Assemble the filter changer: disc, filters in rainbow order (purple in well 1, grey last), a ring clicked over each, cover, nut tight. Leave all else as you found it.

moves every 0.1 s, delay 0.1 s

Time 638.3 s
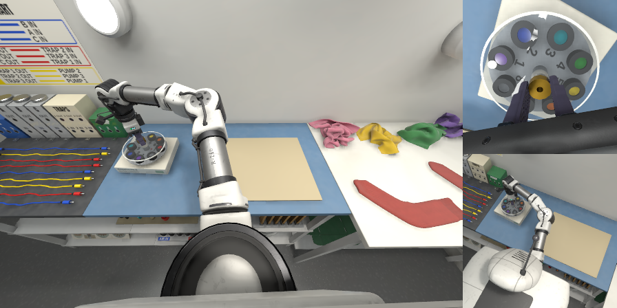C550 R398620368499600500451500587029e482556332 E498550

R501501501500535499500
R501501501500515499500
hold
R500500500500496499500
R499500499500477499500
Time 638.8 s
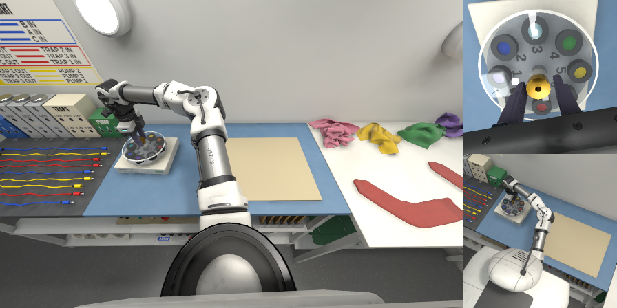C550 R399620368499600500491500600039e481554331 E498550

R499500499500458500500
R500500500500446500500
R501500500500444500500
R500500500499444500500
R500500500499444500500
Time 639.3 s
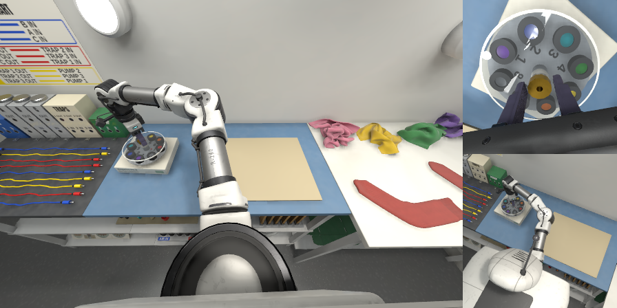C550 R399620368500600500424500565039e481556332 E498550

R500500500500443500500
R500500500500443500500
R500500500500444500500
R500500500500444500500
R500500500500444500500
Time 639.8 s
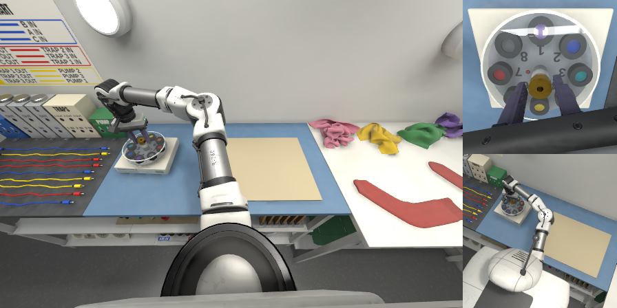C550 R399620368500600500404500473039e482559332 E498550

R500499500499444500500
R500500500499444500500
R500500500500443500500
R500500500500443500500
R500500500500444500500
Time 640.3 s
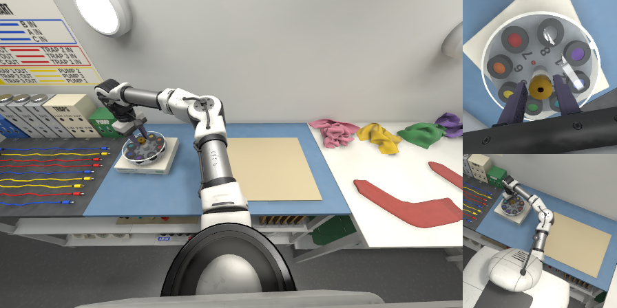C550 R399620368500600500469500405039e482561333 E498550

R500500500499444500500
R500500500500444500500
R500500500500443500500
R500500500500443500500
R500500500499444499500
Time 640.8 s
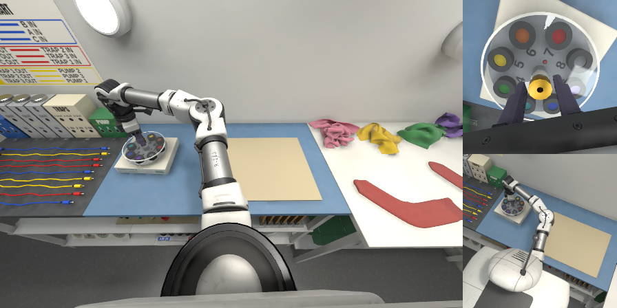C550 R399620368500600500562500422039e482563333 E498550

R500500500499444499500
R499500499499444500500
R500500500500444500500
R500500500500444500500
R500500500500443500500
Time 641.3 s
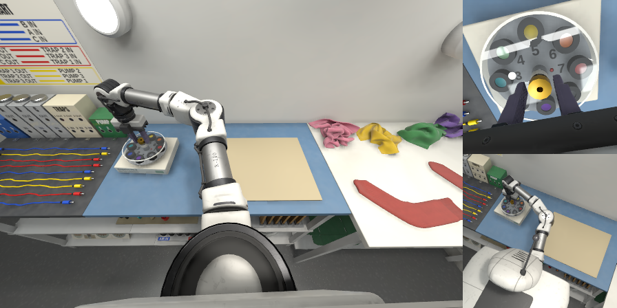C550 R398620368500600500600500508039e482564333 E498550

R500500500499443500500
R500500500499447500500
R500500500500466500500
R500500500500486500500
hold
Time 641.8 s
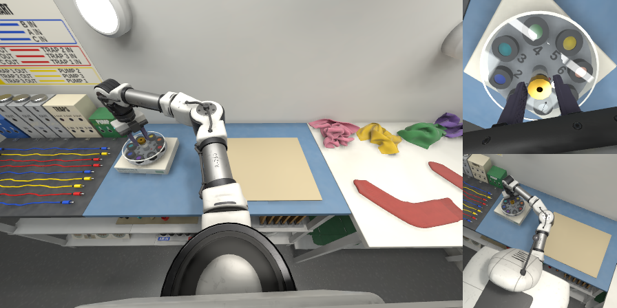C550 R398620368500600500564500577039e482565333 E498550

R500500500
hold
R500500500500500500477
R500500500
hold
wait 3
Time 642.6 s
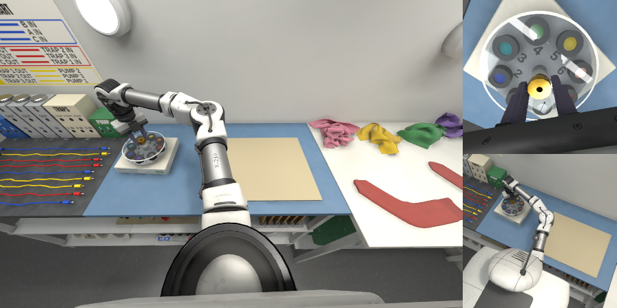C550 R398620368500600500564500577029e482565333 E498550

hold
hold
R500500500500512500500
R500500500500533500500
R500500500501549500500
R500500500501555500500
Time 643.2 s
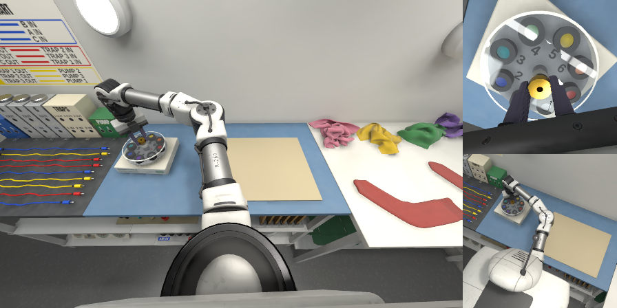C550 R398620368500600500577500563029e482565333 E498550

R500500500501556500500
R500500500501556500500
R500500500501556500500
R500500500501557500500
R500500500501557499500e501500499
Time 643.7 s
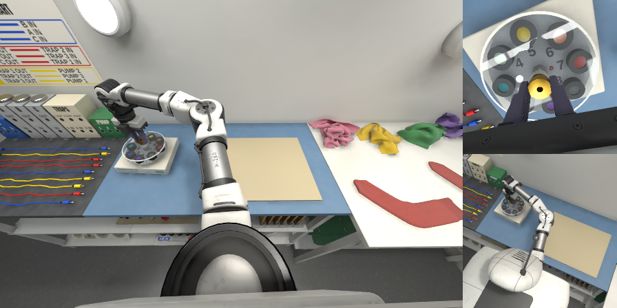C550 R398620368500600500596500472029e482564333 E498550

R500500500501556499500
R500500500501556499500
R500500500501557500500
R500500500501557500500
R500500500501556499500
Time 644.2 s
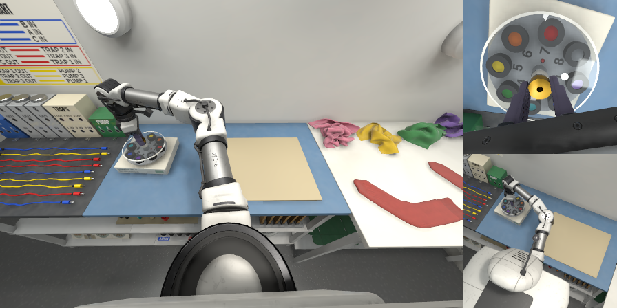C550 R398620368499600500530500405029e482563333 E498550

R500500500501556499500
R500500500501557499500
R500500500501557499500
R500500500501556499500
R500500500501556499500
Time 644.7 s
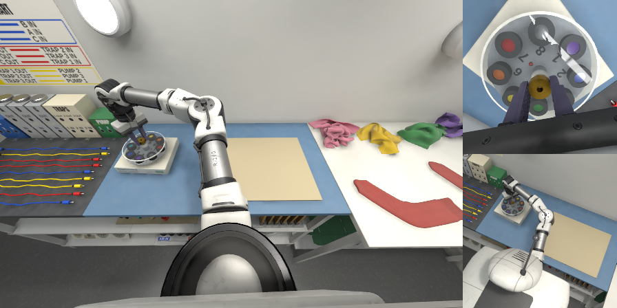C550 R398620368499600499437499422029e482561333 E498550

R500500501501556499500
R501500501501557499500
R501500501501557499500
R501500500501557499500
R500500500501556499500
